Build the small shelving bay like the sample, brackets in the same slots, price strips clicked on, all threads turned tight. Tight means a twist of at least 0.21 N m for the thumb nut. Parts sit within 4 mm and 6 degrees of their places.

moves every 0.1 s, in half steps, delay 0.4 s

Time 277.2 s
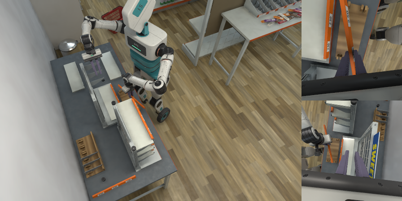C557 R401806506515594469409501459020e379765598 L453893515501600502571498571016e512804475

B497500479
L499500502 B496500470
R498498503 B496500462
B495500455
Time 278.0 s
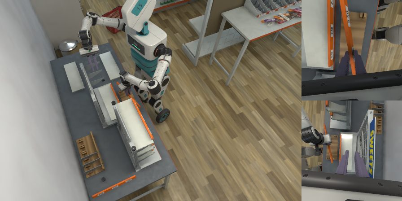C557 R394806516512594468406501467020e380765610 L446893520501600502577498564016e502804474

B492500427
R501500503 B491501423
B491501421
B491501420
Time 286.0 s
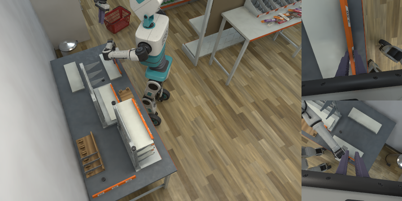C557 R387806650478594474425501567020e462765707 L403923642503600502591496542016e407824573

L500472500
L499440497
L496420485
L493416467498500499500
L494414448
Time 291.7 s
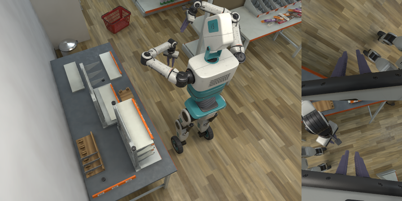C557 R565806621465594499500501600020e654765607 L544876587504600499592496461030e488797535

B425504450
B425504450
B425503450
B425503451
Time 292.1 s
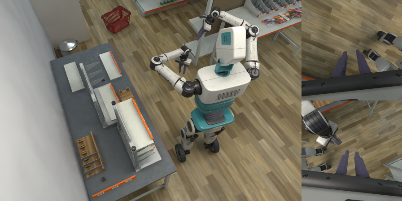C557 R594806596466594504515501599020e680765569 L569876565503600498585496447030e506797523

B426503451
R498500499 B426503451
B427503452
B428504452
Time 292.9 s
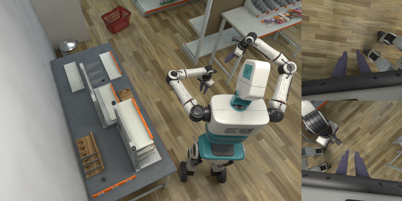C557 R641806533468594515544501590020e715765481 L608876511503600497565496424030e534797489

B435503456
B436503458
B438502460
B440502461
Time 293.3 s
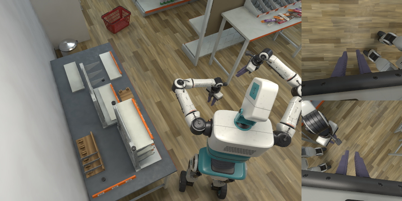C557 R656806499471594519556501583020e721765437 L620876482502600497554496416030e544797471

B443502462
B446502464
B448502466
B450502467
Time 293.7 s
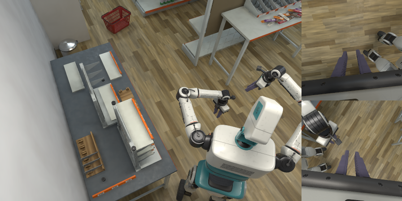C557 R665806467474594522566501575020e722765396 L627876455502600497542496409030e551797453

B453501469
R499500502 B456501471
B459501473
B462501475
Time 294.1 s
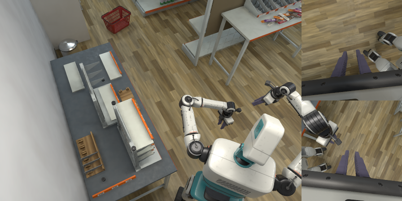C557 R669806439476594525574501567020e718765362 L630876431502600497532496405030e554797438

B465501477
B468500479
L499500502 B472500481
B475500483
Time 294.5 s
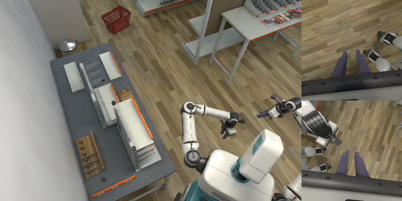C557 R670806416479594527580501560020e712765334 L631876412501600497524496403030e556797425

R499502502 B479501486
B482500488
B485500490
B489500493
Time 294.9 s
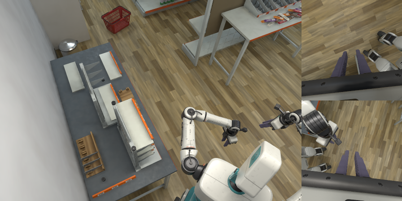C557 R670806400480594529583501555020e706765315 L630876398501600496517496402030e556797415

B493500495
B496500497
B499500502
B500500511
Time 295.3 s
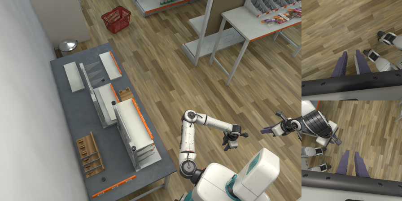C557 R669806391481594529585501552020e702765303 L630876391501600496514496401030e556797410

B500500523
L497500501 B500500535
R496498502 B500500546
L497500501 B500500555
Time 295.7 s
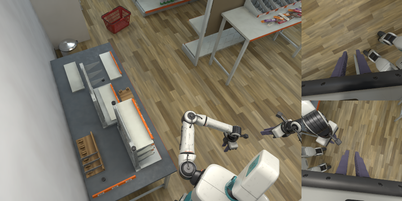C557 R669806390481594529585501552020e701765301 L629876390501600496514496401030e556797408

R497500501 B500500562
B500500568
B500500573
B500500576
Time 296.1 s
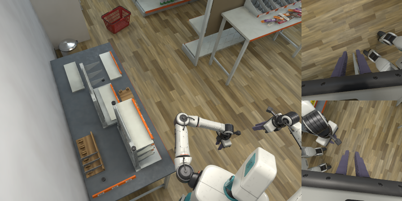C557 R658806397479594527580501560020e699765312 L619876393501600496523496403030e544797404

B500500577
B500500575
B500500571
R500500500 B500500566
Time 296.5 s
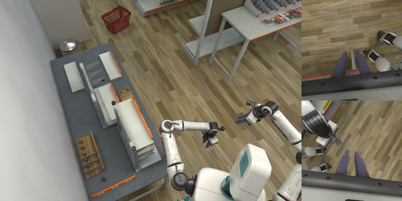C557 R630806411473594521564501577020e691765335 L593876397502600497546496411030e520797393

B500500559
B500500550
B500500541
R503500499 B500500530
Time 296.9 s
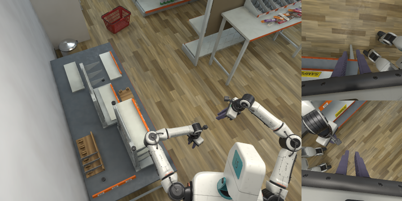C557 R601806417469594515545501589020e677765357 L567876395503600498564496424030e498797374

B500500518
L502500501
R504500501
hold
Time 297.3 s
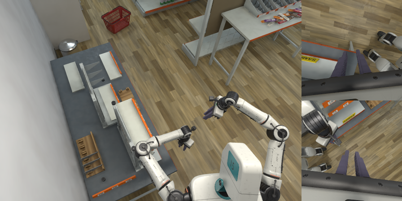C557 R582806417467594510531501595020e665765370 L552876390504600498575496434030e485797358

hold
L500500500
hold
hold
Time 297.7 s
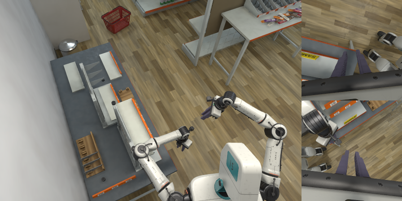C557 R580806417467594509529501596020e663765372 L550876390503600498576496435030e483797355

L478478507499492504500
L455454513502484508500
L446430519503482509500
L444416523502482511500
L441410523502480511500
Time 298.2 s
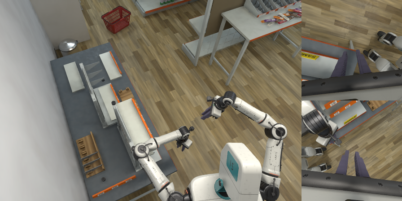C557 R580806417467594509529501596020e663765372 L550876390503600498576496435030e483797355

L439410522504480512500
L439410519505480513500
L437412518505480513500
L434414516505478513500e496456481
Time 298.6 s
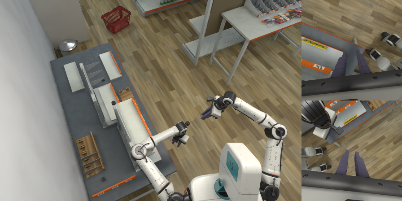C557 R580806417467594509529501596020e663765372 L539862394497600500584503445030e480790352

L431414514505478513500e496456478
L427418509508476513500e495454472
L423422506508474513500e498440463
L417424505510472514500e499440458
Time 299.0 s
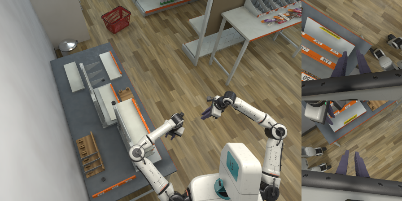C557 R580806417467594509529501596020e663765372 L526842398488599502591512459030e477781347

L414428502510470514500e499446458
L408436496511468512500e497452457
L406440492513466513500e494462455
L401448489515464513500e488480461
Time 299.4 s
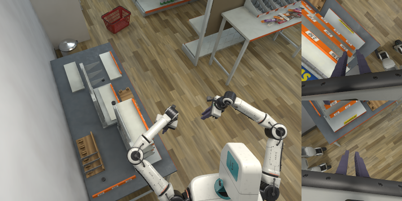C557 R580806417467594509529501596020e663765372 L509824400478597504595522478030e476770341

L399458485515462513500
L395468480515462513500
L393476476515460513500
L391490472515458513500
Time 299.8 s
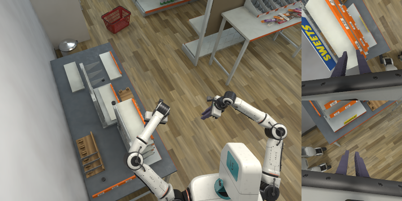C557 R580806417467594509529501596020e663765372 L490809400468595506595532504030e475759331

L393500469515458513500
L394512467517458514500e471518464
L398522465517458514500
L404532464518460512500
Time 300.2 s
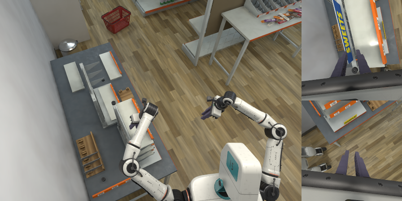C557 R580806417467594509529501596020e663765372 L469802396459591507588537531030e470760323

L406542464518460512500
L409552463515460513500
L415560465514462512500
L421566466514464512500
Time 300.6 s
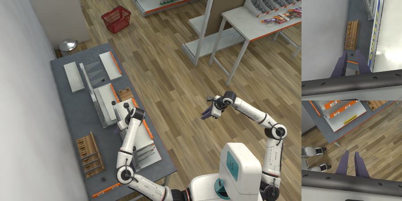C557 R580806417467594509529501596020e663765372 L443804388448586502566538565030e464764316

L427570465515466513500e476560479
L431576466515466513500e479560481
L435582468514468512500e485552487
L440584471512470511500e489544491
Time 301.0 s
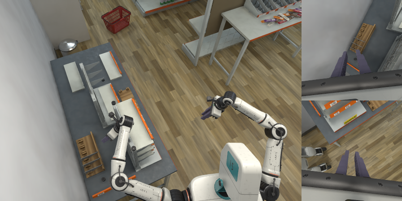C557 R580806417467594509529501596020e663765372 L423815381442581496540533586030e457774310

L445586470512470511500e493538493
L450590474511472512500e496536499
L454592476511474512500
L458596477509476511500
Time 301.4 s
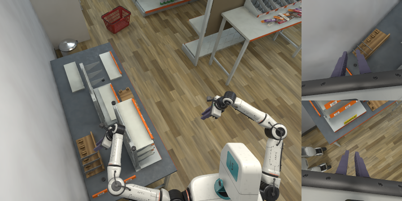C557 R580806417467594509529501596020e663765372 L407832373437576489513525596030e453786306

L463598480509476511500
L468600483509478511500
L471600485508480510500
L476602486508482510500
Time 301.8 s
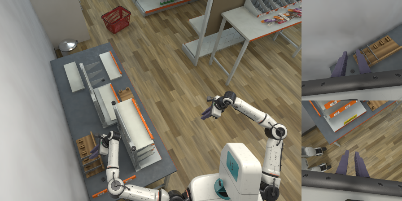C557 R580806417467594509529501596020e663765372 L396852367434572480489517598030e452793307

L481602489509484508500
L486596493507486507500e520558542
L491586496506488506500
L498568496504494505500
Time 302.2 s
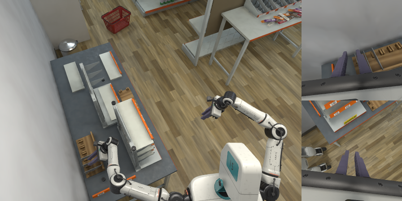C557 R580806417467594509529501596020e663765372 L388874363432568473471509595030e454799315

L500544500503498502500
L498522499502498501500
hold
L502500501
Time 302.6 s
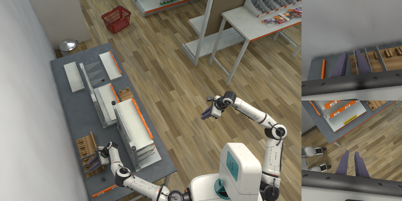C557 R580806417467594509529501596020e663765372 L385895361431565468460503592030e458811325

hold
L500502500
L497522505
L493544510502500501500
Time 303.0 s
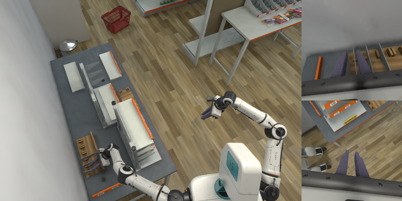C557 R580806417467594509529501596020e663765372 L384901361431564468458501591030e461816328

L496554509
L499552504
L500542500
L500530500
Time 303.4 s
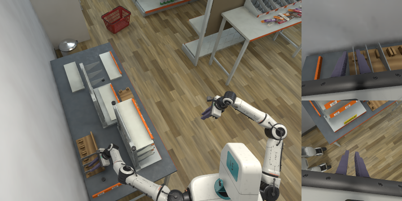C557 R580806417467594509529501596020e663765372 L384903361431564468458501591030e462817329

L500516500
hold
hold
L500498500500500500470
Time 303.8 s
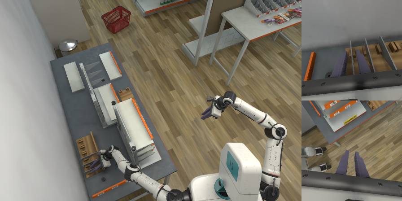C557 R580806417467594509529501596020e663765372 L384914362430564468458500591030e469829335

hold
hold
hold
hold
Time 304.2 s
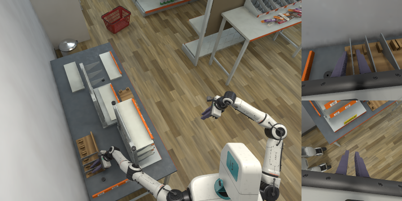C557 R580806417467594509529501596020e663765372 L384916362430564468458500591030e471831336

hold
hold
hold
L499478502
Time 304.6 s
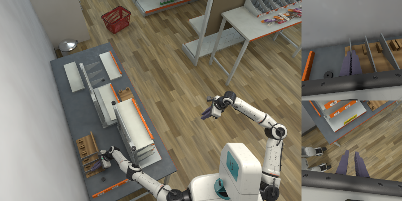C557 R580806417467594509529501596020e663765372 L384916362430564468458500591002e471831336

L499454502
L500434500501502498500
L503422499501504498500
L506408499499504497500
L509398501501506496500
L514394504501508496500
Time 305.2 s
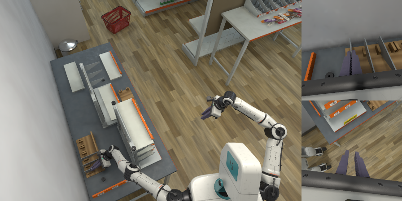C557 R580806417467594509529501596020e663765372 L384911362430564468458500591002e467825334

L518396505499508494500
L524398507500510493500
L528398509500512493500
L532400510500512493500e493470457
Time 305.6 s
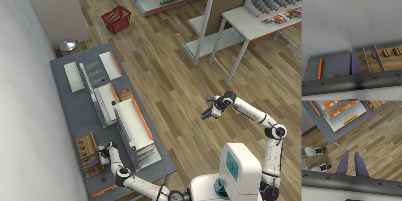C557 R580806417467594509529501596020e663765372 L385891363431566472462500592002e457809322

L538402511500512493500
L542404513501514491500
L544406513501516491500
L550408515501518491500
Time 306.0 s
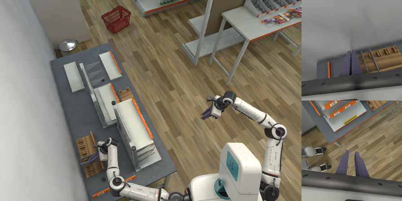C557 R580806417467594509529501596020e663765372 L390868364432570478470501595002e452800309

L554410517500518493500
L557412519500518493500
L560414521501518491500
L565418522501520491500
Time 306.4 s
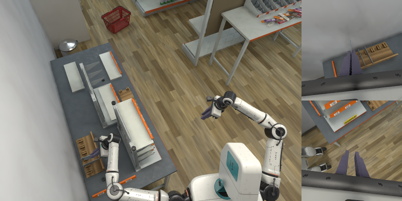C557 R580806417467594509529501596020e663765372 L399847367435574486481501598002e451796301

L569420522500522493500
L573422525502522494500e508464517
L574426526502522494500
L579430526502524494500e511460519
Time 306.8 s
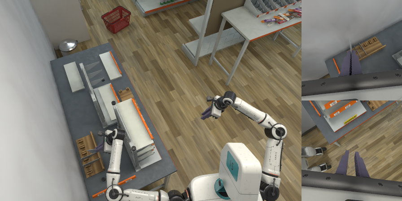C557 R580806417467594509529501596020e663765372 L412827371438578497495501600002e451793300

L583436527502524494500e514450514
L586440529503524495500e518448517
L590444531503526495500e518454517
L594452532504528498500e520452513
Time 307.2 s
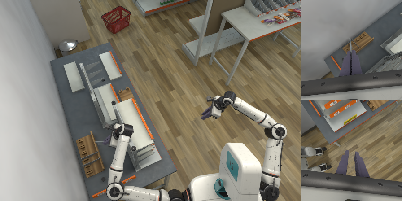C557 R580806417467594509529501596020e663765372 L428810376442581508513500599002e453786304

L596460533503528499500e524448511
L599470535504530501500e525452512
L602480538504530501500e523462516
L602496538506530502500e519476522
